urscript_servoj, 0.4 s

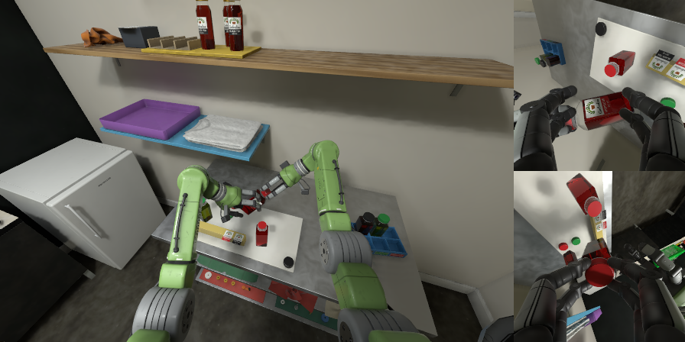R joints 4 28 43 41 102 -139 -78, 626 -59 293, 0 71 -70, -82 40 41, 22, tips 19 -19 145, 18 19 146, -18 19 146, -18 -18 146. L joints -5 -4 65 61 79 -124 -32, 567 14 267, 22 -59 -78, 12 81 -58, 65, tips 18 41 146, 18 -41 147, -18 -44 146, -18 40 147. Torso joints 770. Base. Camera 119 -3 826, 76 -2 -65, -3 -100 0
servoj([0.0745, 0.4885, 0.7538, 0.7194, 1.7782, -2.4254, -1.3624]) # right
rq_move(211) # right
set_thumb([0.019, -0.019, 0.145]) # right
set_index([0.018, 0.019, 0.146]) # right
set_middle([-0.018, 0.019, 0.146]) # right
set_ring([-0.018, -0.018, 0.146]) # right
servoj([-0.0826, -0.0773, 1.1359, 1.0562, 1.3727, -2.1691, -0.5566]) # left
rq_move(123) # left
set_thumb([0.018, 0.041, 0.146]) # left
set_index([0.018, -0.041, 0.147]) # left
set_middle([-0.018, -0.044, 0.146]) # left
set_ring([-0.018, 0.040, 0.147]) # left
set_torso([0.770])
set_base([0.000, 0.000, 0.0000])

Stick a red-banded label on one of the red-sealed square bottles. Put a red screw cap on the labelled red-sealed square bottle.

servoj([0.0739, 0.5211, 0.6847, 0.7720, 1.8209, -2.4734, -1.6732]) # right
rq_move(242) # right
set_thumb([0.018, -0.005, 0.140]) # right
set_index([0.022, -0.003, 0.136]) # right
set_middle([-0.014, -0.002, 0.137]) # right
set_ring([-0.014, 0.003, 0.138]) # right
servoj([-0.0150, 0.1069, 0.9213, 1.0770, 1.5169, -2.1934, -1.3649]) # left
rq_move(118) # left
set_index([0.018, -0.042, 0.146]) # left
set_middle([-0.018, -0.042, 0.146]) # left
set_ring([-0.018, 0.042, 0.146]) # left
